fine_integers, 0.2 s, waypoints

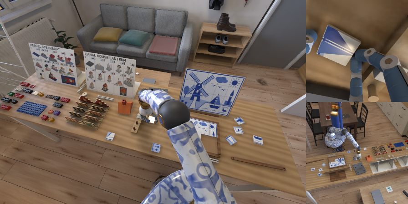R 267 538 14, 1 -2 -100, -42 91 -2, 40, tips 0 -72 147, 6 2 146, -6 2 146. Base. Head 45 54. Camera -8 203 790, 42 42 -81, 71 -71 0
26727,53812,1394,-6793,30599,-299,4045,0,-7165,14668,638,180,14572,-618,163,14571,0,0,0,7853,9360

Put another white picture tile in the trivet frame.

26740,53773,1270,-6788,30600,-294,2554,0,-6805,14720,174,112,14368,-159,119,14395,-8,-5,-1,7851,9359
